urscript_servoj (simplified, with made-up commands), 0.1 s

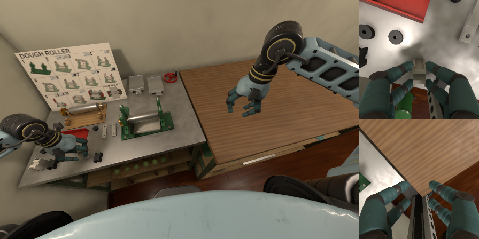R joints 89 73 -74 127 -81 102 -5, 371 -265 215, 0 0 -100, -51 -86 0, 32, tips 19 -24 131, 19 24 131, -19 24 131, -19 -25 131. L joints 104 95 -121 122 -100 76 -41, 349 396 46, 0 0 -100, 34 -94 0, 17, tips 19 17 130, 19 -17 130, -19 -16 131, -19 17 131. Torso joints 711. Base. Head -8 56. Camera 123 -9 559, 55 -8 -83, -14 -99 0
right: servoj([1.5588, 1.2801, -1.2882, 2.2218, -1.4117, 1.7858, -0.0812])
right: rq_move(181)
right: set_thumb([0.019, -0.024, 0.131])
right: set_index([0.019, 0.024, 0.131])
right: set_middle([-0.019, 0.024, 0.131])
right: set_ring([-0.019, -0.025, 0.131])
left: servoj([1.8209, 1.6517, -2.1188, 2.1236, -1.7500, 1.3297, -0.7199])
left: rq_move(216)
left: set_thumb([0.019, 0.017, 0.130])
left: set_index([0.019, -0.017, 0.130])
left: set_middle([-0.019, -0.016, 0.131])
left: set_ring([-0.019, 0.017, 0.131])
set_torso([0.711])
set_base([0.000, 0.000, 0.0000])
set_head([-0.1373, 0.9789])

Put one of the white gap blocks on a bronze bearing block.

right: rq_move(182)
right: set_thumb([0.019, -0.025, 0.131])
right: set_middle([-0.019, 0.025, 0.131])
left: servoj([1.8600, 1.6523, -2.0506, 2.1665, -1.7026, 1.4197, -0.6984])
left: rq_move(250)
left: set_thumb([0.019, 0.003, 0.125])
left: set_index([0.019, 0.004, 0.121])
left: set_middle([-0.019, 0.008, 0.120])
left: set_ring([-0.019, -0.006, 0.120])
set_base([0.000, 0.000, -0.0001])
